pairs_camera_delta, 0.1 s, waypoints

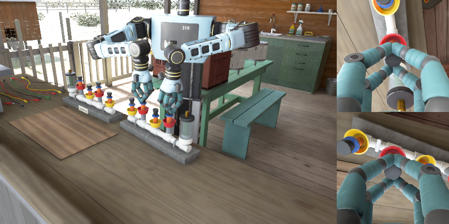R -113 -64 1149, 1 88 47, 89 20 -40, 0, tips 19 -3 129, 19 6 131, -19 5 131, -19 -4 131. L 6 -13 1037, -8 88 47, 83 -20 52, 0, tips 19 4 128, 19 -5 130, -19 -4 130, -19 5 130. Base. Camera 1465, 3 -92 -40

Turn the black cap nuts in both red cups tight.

R: position x=+0 y=+0 z=+0 rotation rx=+0.4 ry=-12.8 rz=-5.6 thumb thumb_x=-1 thumb_y=+2 thumb_z=-3 index index_x=+0 index_y=-10 index_z=-7 middle middle_x=+0 middle_y=-9 middle_z=-7 ring ring_x=+0 ring_y=+9 ring_z=-7 | L: position x=+1 y=+1 z=-1 rotation rx=+0.4 ry=-12.8 rz=-5.6 thumb thumb_x=+0 thumb_y=-1 thumb_z=-2 index index_x=+0 index_y=+9 index_z=-6 middle middle_x=+0 middle_y=+8 middle_z=-6 ring ring_x=+0 ring_y=-8 ring_z=-6 | base forward=+0 left=+0 turn_left=+0.0
